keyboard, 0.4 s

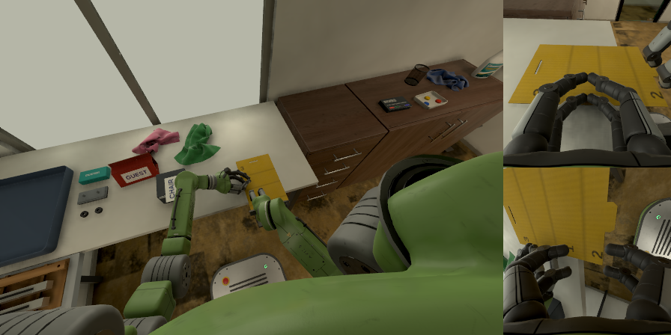R 27 724 263, -14 90 42, 27 44 -86, 47, tips 18 -31 130, 18 32 130, -18 32 130, -18 -32 130. L -26 729 376, 83 49 26, 30 0 -95, 0, tips 18 7 146, 18 -6 146, -18 -6 145, -18 7 145. Base. Head -18 58. Camera 757, 0 85 53, 100 0 0

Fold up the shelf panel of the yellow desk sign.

R> a1 w2
